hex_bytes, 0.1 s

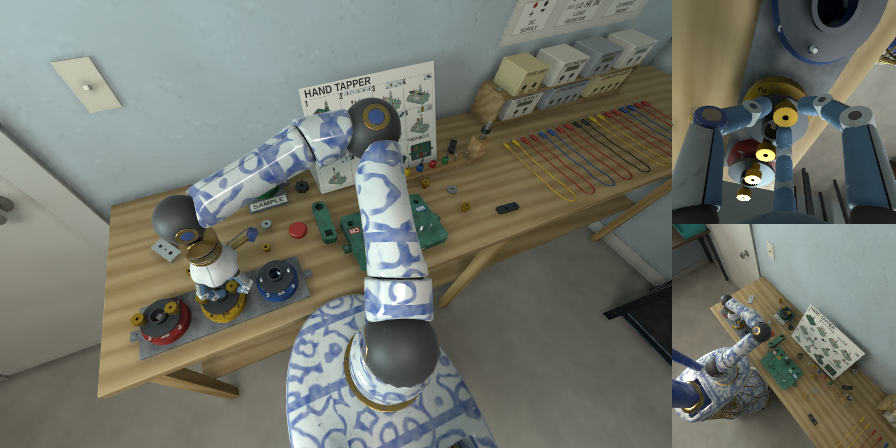R -235 596 251, -1 100 0, 24 1 -97, 31, tips 0 -23 146, 21 12 146, -20 12 146. Base. Head -22 55. Camera 676, 0 82 57, 100 0 0

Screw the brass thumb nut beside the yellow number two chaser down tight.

7FD8027FA800800800D6480080C8007ED7F880081A7F2801800800800800800
